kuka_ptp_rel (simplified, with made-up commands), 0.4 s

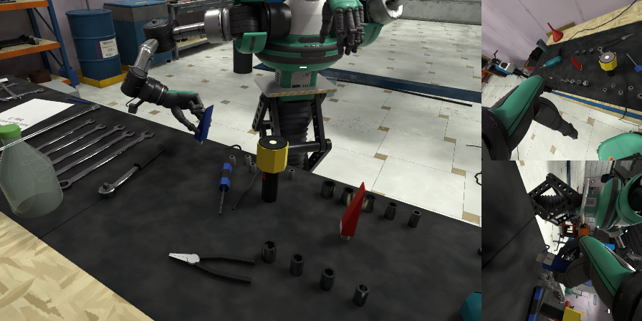R joints 112 115 -120 103 -44 93 16, 265 -405 89, 53 53 -66, -71 70 0, 28, tips 15 26 124, 24 69 125, 7 69 125, -10 43 56, -22 42 51. L joints 123 16 -83 108 -93 96 -88, 358 -70 332, 0 0 -100, -100 0 0, 96, tips 15 12 123, 21 -106 124, 4 -106 125, -13 -107 122, -28 -104 102. Torso joints 380. Camera 1126 -479 508, -83 19 -53, 22 98 1

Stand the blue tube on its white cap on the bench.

R: PTP_REL {A1 1.66, A2 0.61, A3 -5.58, A4 -3.95, A5 5.56, A6 -0.52, A7 -10.92}
R: GRIP(12.8)
L: PTP_REL {A1 0.01, A2 0.07, A3 0.02, A4 0.09, A5 0.02, A6 0.01, A7 0.03}
